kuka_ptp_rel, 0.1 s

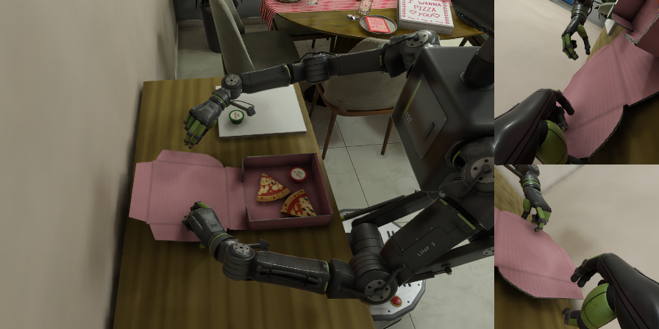R joints 56 28 -51 53 129 -38 -96, 695 -123 877, 54 43 -72, 26 73 63, 42, tips 15 18 124, 24 76 125, 7 75 126, -10 41 66, -22 40 59. L joints 46 24 -28 60 91 -50 -89, 676 155 838, 56 -26 -78, -21 88 -44, 35, tips 15 -12 112, 15 -82 113, 6 -43 75, -10 -40 66, -21 -39 60. Torso joints 371. Base. Camera 554 612 1683, -2 -62 -78, -100 2 1

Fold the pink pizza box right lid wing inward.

R: GRIP(52.5)
R: SET_thumb({thumb_x 0.0, thumb_y -11.1, thumb_z 0.0})
R: SET_index({index_x -3.0, index_y 8.1, index_z 0.0})
R: SET_middle({middle_x -1.0, middle_y -13.0, middle_z -15.0})
L: GRIP(36.3)
